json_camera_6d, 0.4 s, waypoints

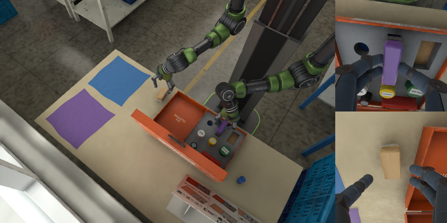R -31 -128 1282, -11 61 79, 87 44 -22, 61, tips 0 -39 145, 12 38 146, -12 38 147. L 286 74 1187, -12 54 83, 81 54 -24, 21, tips 0 19 144, 12 -19 146, -12 -20 146. Base. Camera 1964, 1 -46 -89
{"right": {"position": [-0.031, -0.128, 1.282], "rotation": [0.477, -0.661, 0.579, 0.872, 0.439, -0.217], "gripper": 0.061, "thumb": [0.000, -0.039, 0.145], "index": [0.012, 0.038, 0.146], "middle": [-0.012, 0.038, 0.147]}, "left": {"position": [0.286, 0.074, 1.187], "rotation": [0.578, -0.644, 0.502, 0.808, 0.539, -0.240], "gripper": 0.021, "thumb": [0.000, 0.019, 0.144], "index": [0.012, -0.019, 0.146], "middle": [-0.012, -0.020, 0.146]}, "base": [0.000, 0.000, 0.000]}

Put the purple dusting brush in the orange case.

{"right": {"position": [-0.031, -0.128, 1.282], "rotation": [0.477, -0.661, 0.579, 0.872, 0.439, -0.217], "gripper": 0.061, "thumb": [0.000, -0.039, 0.145], "index": [0.012, 0.039, 0.146], "middle": [-0.012, 0.039, 0.147]}, "left": {"position": [0.287, 0.076, 1.188], "rotation": [0.577, -0.651, 0.494, 0.807, 0.547, -0.222], "gripper": 0.007, "thumb": [0.000, 0.010, 0.141], "index": [0.012, -0.011, 0.143], "middle": [-0.012, -0.013, 0.144]}, "base": [0.000, 0.000, 0.000]}
